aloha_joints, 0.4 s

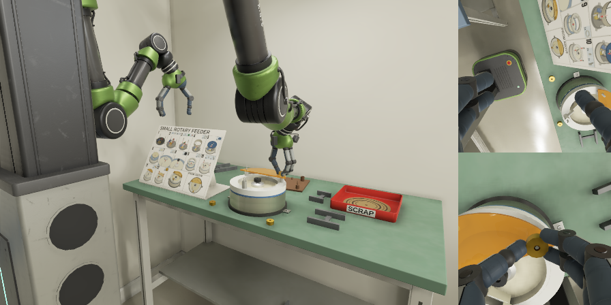R joints -9 26 65 34 -75 111, 633 -77 134, -2 -5 -100, -28 -96 5, 13, tips 0 -16 145, 12 14 146, -12 16 147. L joints 15 2 136 23 -103 156, 448 274 353, 0 0 -100, 93 -37 0, 88, tips 0 53 145, 12 -52 147, -12 -52 147. Torso joints 826. Base. Camera -271 -496 409, 79 58 -20, 59 -81 -1
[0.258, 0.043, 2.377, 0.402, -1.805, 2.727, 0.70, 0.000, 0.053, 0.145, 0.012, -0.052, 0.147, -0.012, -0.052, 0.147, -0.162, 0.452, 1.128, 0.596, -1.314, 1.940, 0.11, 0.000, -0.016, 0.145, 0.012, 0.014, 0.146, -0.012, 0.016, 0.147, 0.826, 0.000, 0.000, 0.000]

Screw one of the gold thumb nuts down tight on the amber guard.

[0.162, 0.150, 2.407, 0.403, -1.936, 2.792, 0.43, 0.000, 0.035, 0.146, 0.012, -0.034, 0.147, -0.012, -0.034, 0.147, -0.164, 0.449, 1.135, 0.593, -1.313, 1.952, 0.15, 0.000, -0.019, 0.145, 0.012, 0.018, 0.147, -0.012, 0.019, 0.147, 0.826, 0.000, 0.000, 0.000]
